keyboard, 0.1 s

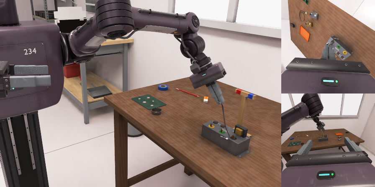R -214 178 533, 93 7 37, 37 -10 -92, 110. L 282 344 791, 49 83 -27, -72 56 42, 2. Camera 555, 1 38 92, 100 -2 0

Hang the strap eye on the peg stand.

L> d1 r7 w8 k4 q6 j2 x2
